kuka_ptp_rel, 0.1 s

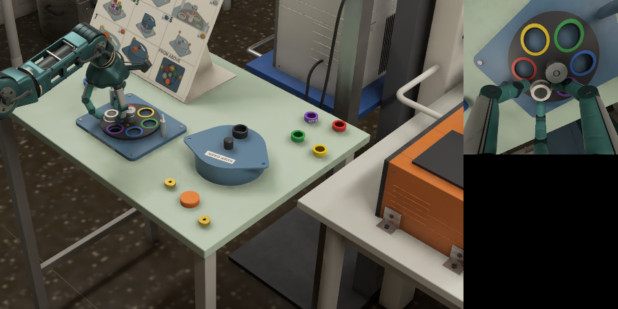R joints -17 12 85 12 -59 161, 491 144 915, 0 0 -100, -84 -55 0, 42, tips 0 -30 152, 26 15 152, -25 15 152. Torso joints 843. Base. Camera -206 -1254 1979, 48 63 -61, 80 -60 1

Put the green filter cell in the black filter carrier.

PTP_REL {A1 0.00, A2 0.00, A3 0.96, A4 -0.12, A5 -0.94, A6 0.24}
GRIP(43.0)
